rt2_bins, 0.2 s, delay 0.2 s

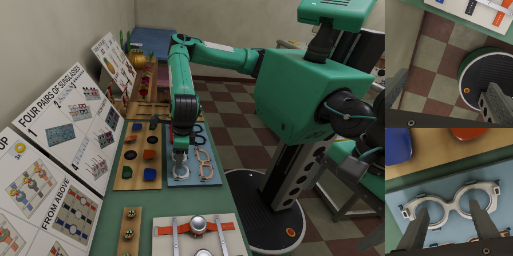R 547 69 31, 0 -1 -100, -27 -96 1, 56. L 367 447 223, 0 0 -100, 0 -100 0, 110. Base. Camera 710 564 524, -31 -77 -57, -95 30 11

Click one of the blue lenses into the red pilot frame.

0 143 131 129 128 129 70 125 128 128 128 128 128 128 0 128 128 128
